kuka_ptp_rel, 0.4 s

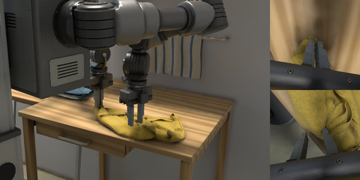R joints 94 23 -117 138 -69 -16 -58, 339 -184 62, 0 0 -100, 98 -20 0, 32. L joints 91 5 -111 113 -70 -6 99, 400 49 53, 0 0 -100, 99 -13 0, 5. Torso joints 695. Base. Camera -528 -834 524, 76 57 -31, 61 -79 3

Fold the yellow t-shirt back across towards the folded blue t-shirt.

R: PTP_REL {A1 -0.21, A2 -0.17, A3 0.10, A4 0.10, A5 -0.20, A6 -0.16, A7 0.33}
L: PTP_REL {A1 -0.14, A2 0.10, A3 -0.11, A4 0.00, A5 0.10, A6 -0.19, A7 -0.11}
L: GRIP(6.7)
SET_torso({t1 1.2})
